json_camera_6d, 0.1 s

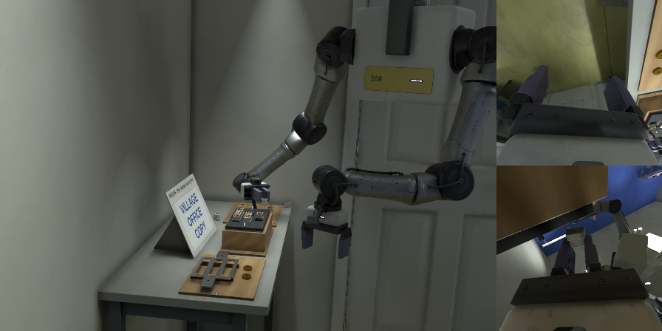R 53 108 1966, 38 19 -91, 93 -4 38, 19. L 196 209 1420, -3 98 19, -79 -15 60, 94. Base. Camera 612, 3 -98 -19
{"right": {"position": [0.053, 0.108, 1.966], "rotation": [-0.031, 0.981, 0.193, 0.925, -0.045, 0.377], "gripper": 0.019}, "left": {"position": [0.196, 0.209, 1.420], "rotation": [-0.617, 0.132, -0.776, -0.787, -0.146, 0.600], "gripper": 0.094}, "base": [0.000, 0.000, 0.000]}

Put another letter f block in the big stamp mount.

{"right": {"position": [0.053, 0.109, 1.966], "rotation": [-0.032, 0.981, 0.194, 0.925, -0.044, 0.377], "gripper": 0.000}, "left": {"position": [0.196, 0.209, 1.420], "rotation": [-0.617, 0.132, -0.776, -0.786, -0.146, 0.600], "gripper": 0.094}, "base": [0.000, 0.000, 0.000]}
